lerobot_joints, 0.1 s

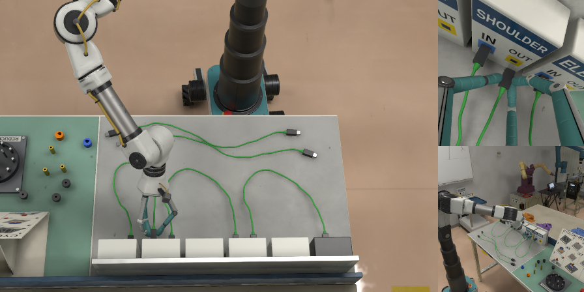R joints 76 53 -108 82 -136 40 -22, 667 -365 52, 57 -13 -81, -16 -99 5, 7, tips 0 -21 197, 5 2 199, -2 3 199. Torso joints 495. Base. Camera 1171 -298 1753, -40 8 -91, 11 99 4
{"j1.pos": 75.6, "j2.pos": 52.5, "j3.pos": -108.0, "j4.pos": 81.8, "j5.pos": -136.3, "j6.pos": 40.1, "j7.pos": -22.2, "grip.pos": 4, "thumb_x.pos": 0.0, "thumb_y.pos": -21.3, "thumb_z.pos": 197.4, "index_x.pos": 5.0, "index_y.pos": 2.4, "index_z.pos": 199.3, "middle_x.pos": -1.7, "middle_y.pos": 2.6, "middle_z.pos": 198.8, "t1.pos": 495.2, "forward.pos": 0.0, "left.pos": 0.0, "turn_left.pos": 0.0}

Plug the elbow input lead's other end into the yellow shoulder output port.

{"j1.pos": 75.5, "j2.pos": 52.1, "j3.pos": -108.0, "j4.pos": 81.0, "j5.pos": -135.8, "j6.pos": 39.8, "j7.pos": -22.7, "grip.pos": 21, "thumb_x.pos": 0.0, "thumb_y.pos": 3.1, "thumb_z.pos": 189.2, "index_x.pos": -30.1, "index_y.pos": -17.6, "index_z.pos": 178.2, "middle_x.pos": 31.5, "middle_y.pos": -18.4, "middle_z.pos": 177.6, "t1.pos": 495.2, "forward.pos": 0.0, "left.pos": -0.1, "turn_left.pos": 0.0}
